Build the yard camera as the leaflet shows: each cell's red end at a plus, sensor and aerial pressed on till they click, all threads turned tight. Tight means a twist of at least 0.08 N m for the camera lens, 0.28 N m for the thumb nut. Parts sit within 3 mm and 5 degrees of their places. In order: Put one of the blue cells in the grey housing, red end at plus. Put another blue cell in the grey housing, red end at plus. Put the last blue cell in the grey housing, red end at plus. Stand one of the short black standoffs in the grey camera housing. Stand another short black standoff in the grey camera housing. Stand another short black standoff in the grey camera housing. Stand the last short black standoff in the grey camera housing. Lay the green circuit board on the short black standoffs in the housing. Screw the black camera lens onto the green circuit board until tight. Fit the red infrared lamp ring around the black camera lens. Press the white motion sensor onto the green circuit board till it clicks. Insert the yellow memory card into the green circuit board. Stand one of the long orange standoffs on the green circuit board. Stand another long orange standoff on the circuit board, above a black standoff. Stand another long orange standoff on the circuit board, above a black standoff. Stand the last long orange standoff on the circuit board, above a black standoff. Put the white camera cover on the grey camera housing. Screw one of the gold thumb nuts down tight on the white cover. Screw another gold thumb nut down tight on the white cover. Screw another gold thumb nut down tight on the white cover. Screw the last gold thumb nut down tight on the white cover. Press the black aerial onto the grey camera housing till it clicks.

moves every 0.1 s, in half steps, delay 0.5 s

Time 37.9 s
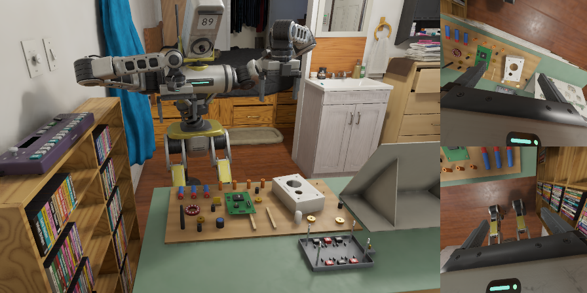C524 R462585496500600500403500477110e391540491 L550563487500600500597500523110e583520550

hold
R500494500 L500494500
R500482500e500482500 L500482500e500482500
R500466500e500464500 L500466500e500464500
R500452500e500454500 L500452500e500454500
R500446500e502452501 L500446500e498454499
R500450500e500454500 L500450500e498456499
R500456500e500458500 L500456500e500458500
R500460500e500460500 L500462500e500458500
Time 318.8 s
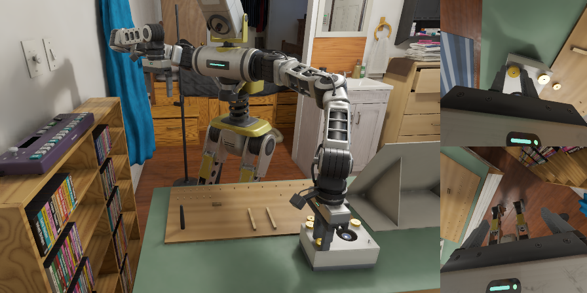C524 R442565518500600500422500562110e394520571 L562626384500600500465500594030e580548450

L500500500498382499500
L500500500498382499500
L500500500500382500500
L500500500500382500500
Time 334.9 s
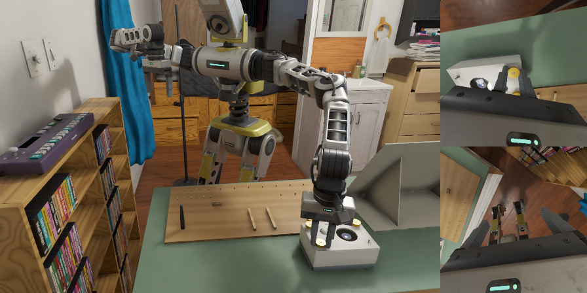C524 R442565518500600500422500562110e394520571 L562626383500600500412500547023e580547449

L502506501500616500500
L502510501500610500500
L502512501501600498500
L500514500501590498500e494500501
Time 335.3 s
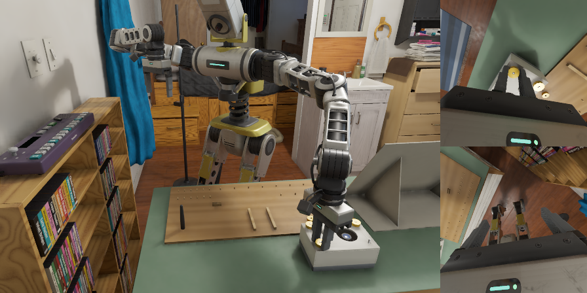C524 R442565518500600500422500562110e394520571 L562626384500600500480500598022e580548450

L500514500500582500500e495498497
L502514501501576498500
L502514501501570498500
L502514501501562498500
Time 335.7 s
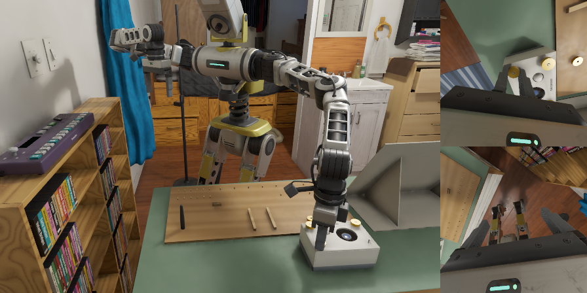C524 R442565518500600500422500562110e394520571 L562626384500600500557500582022e580549450

L500514500501554498500
L500514500500534500500
L500514500500516500500
hold
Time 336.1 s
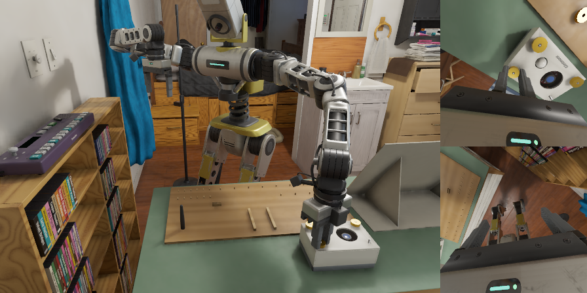C524 R442565519500600500422500562110e394520571 L562626384500600500592500540022e580548450

hold
L500506500
L500502500501504498510
L500500500501502498507
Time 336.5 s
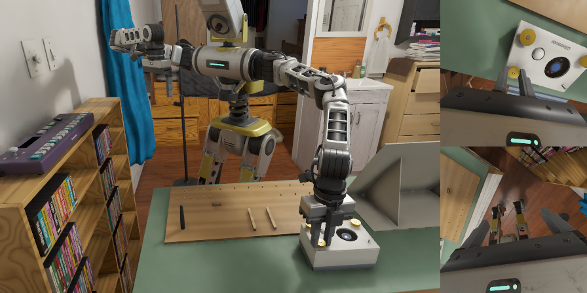C524 R442565519500600500422500562110e394520571 L562626384500600500599501517022e580549450

hold
hold
hold
hold
L500482500
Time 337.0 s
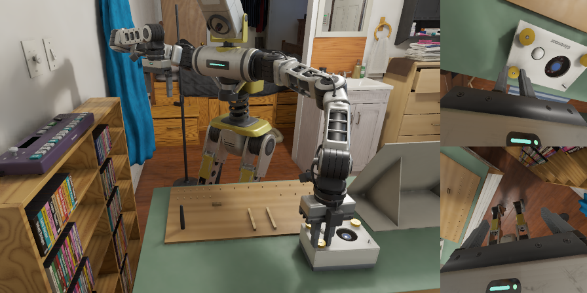C524 R442565518500600500422500562110e394520571 L563627384500600500599500516030e580548450

L501462503500498500500
L503446514500478500500
L507444530500456500503
L509468546500434500500
L511498557500420500500
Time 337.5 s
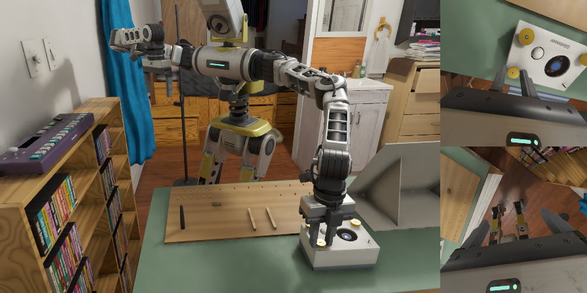C524 R442565518500600500422500562110e394520571 L562626384500600500599500515029e581548450

L512514560500412500500
L510518561499410502500
L510520561501410503500
L512520562502410501503
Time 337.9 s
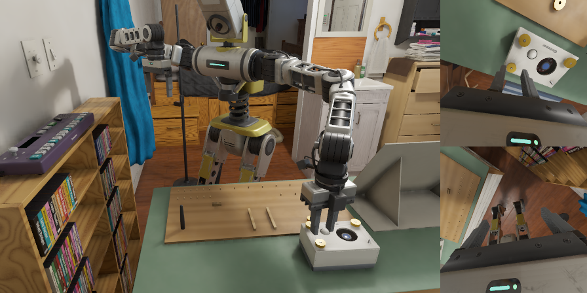C524 R442565518500600500422500562110e394520571 L563615388500600500593500537032e590543454

L512520562500410500500
L512520562500410500500
L512520560502410501500
L512522560502410501503
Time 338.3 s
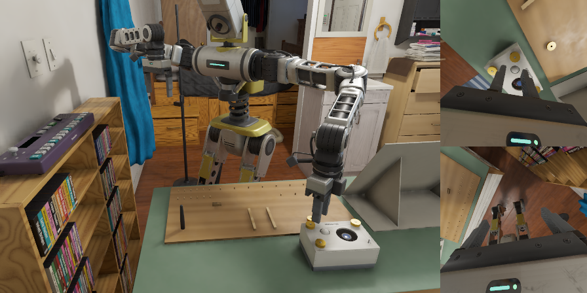C524 R442565518500600500422500562110e394520571 L565618401500600499552501585032e601543462

L511528557500414500500
L510536551500426500500e518502524
L506540532500454500500
L502540511500482500500
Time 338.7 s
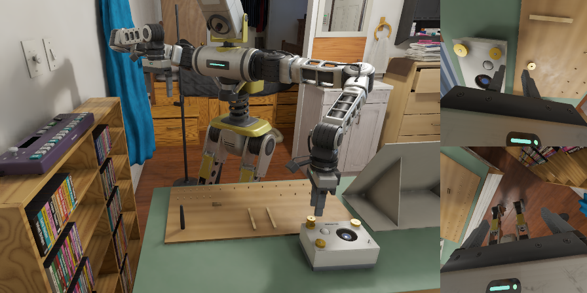C524 R442565518500600500422500562110e394520571 L568622414500600500488500599035e608542470

L499524502
hold
L500500500
hold
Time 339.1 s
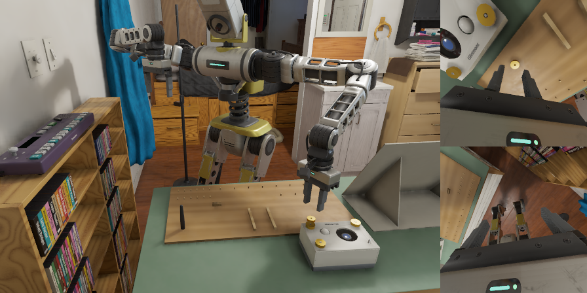C524 R442565518500600500422500562110e394520571 L570629426500600500436500577038e612542475

hold
L500516496500498500500
L502530494500496500500
L502534497
L501528498
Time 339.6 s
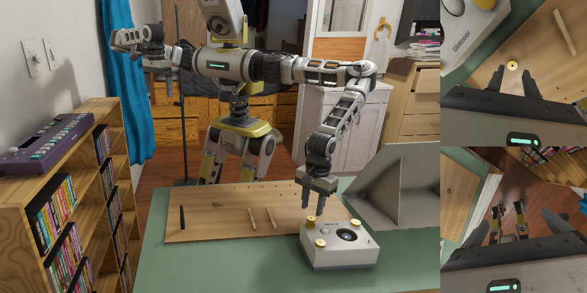C524 R442565518500600500422500562110e394520571 L570633426500600500433500575038e611542474

L500520500
L500510500
hold
hold
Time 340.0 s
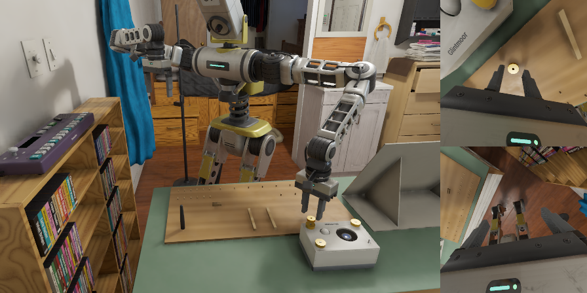C524 R442565518500600500422500562110e394520571 L570638425500600500432500573038e609543471

L500500500500500500478
hold
hold
hold
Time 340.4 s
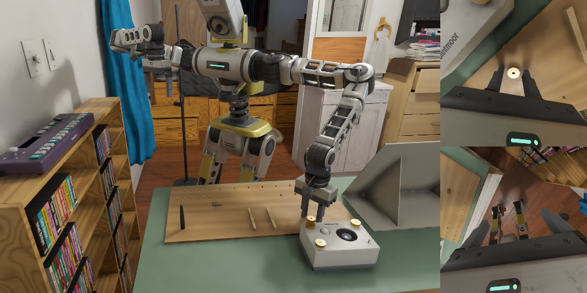C524 R442565518500600500422500562110e394520571 L570641425500600500432500573038e608543470

hold
L500500500500500500490
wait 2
L500482500
L502462497500494500500
L509444482500472500500
L519438467500446500500
L526448455500424500500
